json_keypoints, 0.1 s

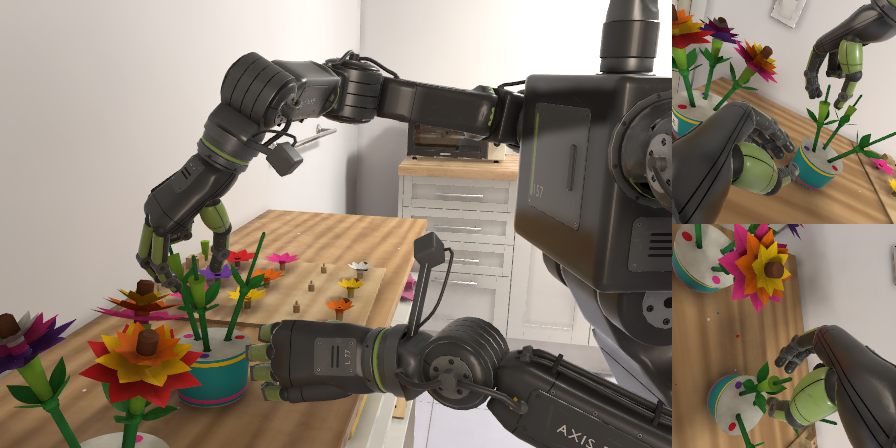R 554 71 192, -4 -39 -92, 90 39 -20, 36, tips 15 21 124, 24 73 125, 7 73 126, -9 39 65, -22 40 58. L 448 141 130, 30 -87 -40, -95 -25 -16, 11, tips 15 -34 124, 21 -60 125, 4 -60 125, -12 -60 122, -28 -62 109. Base. Camera 442 786 419, -7 -97 -23, -100 7 1
{"right": {"points": [558.5, 116.8, 302.6, 528.2, 59.5, 197.8, 579.0, 81.5, 186.3], "thumb": [14.7, 21.2, 124.4], "index": [24.1, 72.6, 125.4], "middle": [6.8, 72.9, 125.8], "ring": [-9.5, 39.5, 65.0], "little": [-21.6, 39.8, 58.5]}, "left": {"points": [412.6, 245.6, 177.6, 433.4, 137.5, 127.3, 463.1, 145.4, 132.4], "thumb": [14.7, -33.6, 124.3], "index": [21.0, -59.5, 125.4], "middle": [4.1, -59.8, 124.9], "ring": [-12.5, -60.1, 121.8], "little": [-27.8, -62.1, 109.3]}, "base": [0.0, 0.0, 0.000]}

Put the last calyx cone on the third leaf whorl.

{"right": {"points": [561.3, 126.5, 342.8, 530.7, 70.5, 237.2, 582.0, 91.8, 226.3], "thumb": [14.6, 21.4, 124.4], "index": [24.6, 73.5, 125.0], "middle": [6.7, 73.7, 125.3], "ring": [-9.5, 40.5, 66.1], "little": [-21.6, 38.9, 59.3]}, "left": {"points": [412.4, 245.9, 177.8, 433.2, 137.9, 127.4, 462.8, 145.7, 132.4], "thumb": [14.7, -33.7, 124.3], "index": [21.0, -59.2, 125.7], "middle": [4.1, -59.9, 124.9]}, "base": [-0.1, -0.1, 0.000]}
